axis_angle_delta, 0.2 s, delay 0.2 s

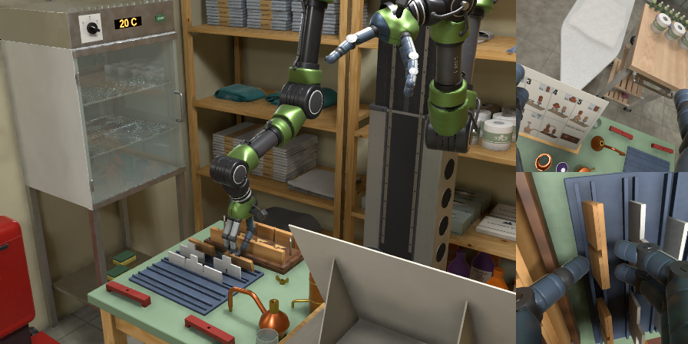R 444 -200 852, 17 1 -98, 98 7 18, 22, tips 0 -20 145, 12 19 147, -12 19 147. L 551 253 1409, 80 10 -59, 31 -91 28, 126, tips 0 75 145, 12 -74 147, -12 -74 147. Base. Camera 1467 818 1626, -69 -63 -36, -67 74 -2

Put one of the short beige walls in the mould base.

right position: -0.1 0.1 -0.1; rotation: 0.23 0.96 -0.13 0.5; gripper: 2.2; thumb: 0.0 0.0 0.0; index: 0.0 0.0 0.0; middle: 0.0 0.0 0.0
left position: -0.4 0.0 0.1; rotation: 0.09 -1.00 0.03 0.1; index: 0.0 0.0 0.0; middle: 0.0 0.0 0.0
base: 0.0 0.0 0.0
